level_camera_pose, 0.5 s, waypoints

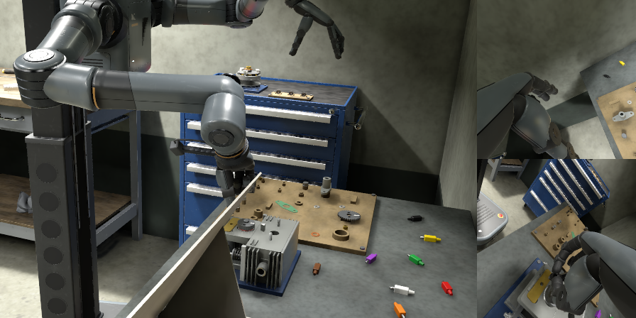R 10 418 942, 13 99 -6, 16 4 99, 0, tips 17 34 107, 25 55 109, 6 45 63, -13 42 57. L 212 160 1391, 0 100 0, -100 0 9, 96, tips 17 13 122, 29 -106 123, 6 -107 125, -18 -107 121. Base. Camera 522, 1 32 95, 100 -4 0
R503605486513599494516504599000t500500500i500500500m500500500r500500500 L553540598500600500400500509096t500500500i500500500m500500500r500500500 B500500500

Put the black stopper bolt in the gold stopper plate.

R502606484513599494513504599000t501506497i500495497r500499501
